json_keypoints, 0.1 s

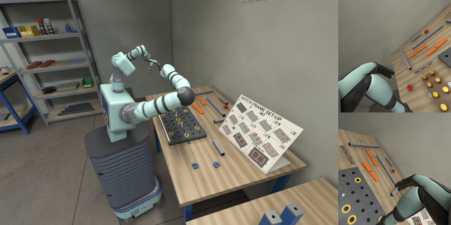R 451 -123 254, 0 0 -100, 100 0 0, 81, tips 13 -10 103, 18 89 104, 3 90 105. L 449 288 306, 0 0 -100, -100 0 0, 81, tips 13 10 103, 18 -89 104, 3 -90 105. Base. Camera -93 -996 762, 38 75 -54, 87 -48 -5
{"right": {"points": [450.8, -122.5, 373.7, 400.3, -122.6, 253.8, 500.9, -122.5, 253.6], "thumb": [12.6, -10.3, 103.3], "index": [17.8, 89.0, 104.3], "middle": [3.4, 89.6, 105.3]}, "left": {"points": [449.6, 287.9, 425.9, 399.2, 287.7, 305.9, 499.8, 287.8, 305.8], "thumb": [12.7, 10.3, 103.3], "index": [17.8, -89.0, 104.3], "middle": [3.4, -89.5, 105.3]}, "base": [0.0, 0.0, 0.000]}

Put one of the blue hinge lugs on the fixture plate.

{"right": {"points": [451.1, -122.4, 373.3, 400.6, -122.5, 253.4, 501.2, -122.4, 253.2]}, "left": {"points": [450.0, 288.0, 426.3, 399.6, 287.8, 306.3, 500.2, 287.9, 306.2]}}
